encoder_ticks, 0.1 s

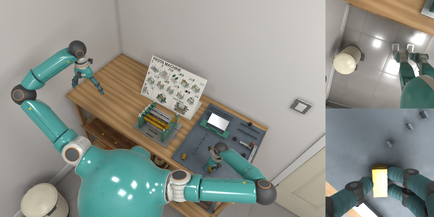R joints 75 107 -83 132 -91 63 -84, 301 -388 34, 1 0 -100, 60 -80 0, 14, tips 0 -16 145, 12 16 146, -12 16 147. L joints 150 93 -99 102 -52 114 -46, 331 330 408, 0 0 -100, 0 -100 0, 126, tips 0 75 145, 12 -74 147, -12 -74 147. Torso joints 471. Base. Camera -330 -218 1249, 61 14 -78, 30 -95 6
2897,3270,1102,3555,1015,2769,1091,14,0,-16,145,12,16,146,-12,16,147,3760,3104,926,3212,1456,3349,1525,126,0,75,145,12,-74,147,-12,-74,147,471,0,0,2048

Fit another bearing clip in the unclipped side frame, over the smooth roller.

2913,3273,1118,3561,1036,2793,1099,0,0,-10,144,12,11,146,-12,12,145,3760,3105,926,3212,1455,3349,1524,126,0,75,145,12,-74,147,-12,-74,147,471,0,0,2048
